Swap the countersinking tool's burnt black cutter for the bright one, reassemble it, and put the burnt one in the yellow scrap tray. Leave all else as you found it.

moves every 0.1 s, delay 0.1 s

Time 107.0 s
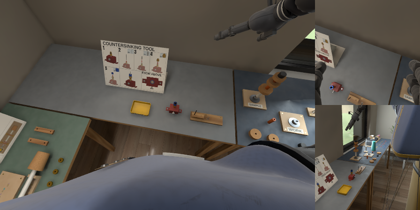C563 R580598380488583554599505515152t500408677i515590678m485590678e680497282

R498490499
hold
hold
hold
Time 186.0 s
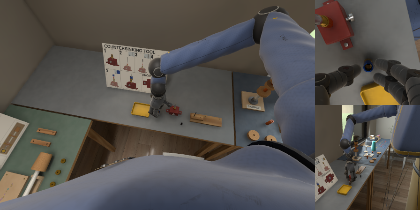C563 R499715353500600500443500418023t500477676i515523678m485522677e595585371

R500511499t500499501i500500501m500501501
R499506499i500501501
Rm500503501
hold
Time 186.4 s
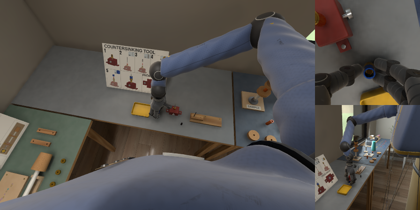C563 R499719353500600500443500418022t500477677i515522678m485522678e595587370

Rt500504500i500496500m500495500
Rt500506500i500495500
Ri500495500m500495500
Rt500505500i500495500m500495500
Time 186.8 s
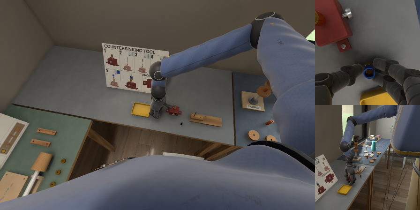C563 R499719353500600500443500418014t500481677i515518678m485518678e595587370

Rt500501500i500495500m500495500
Ri500500499m500495500
Rt500504498i500498499m500498499
Rt500508497i500496498m500497498
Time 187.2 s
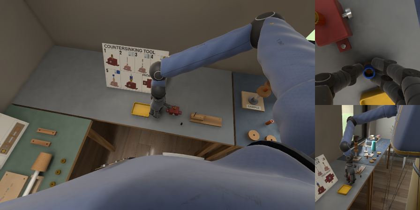C563 R499719353500600500443500418012t500482677i515517678m485515679e595587370

Rt500509497i500495499
hold
Rt500506498
Ri500494498m500496498
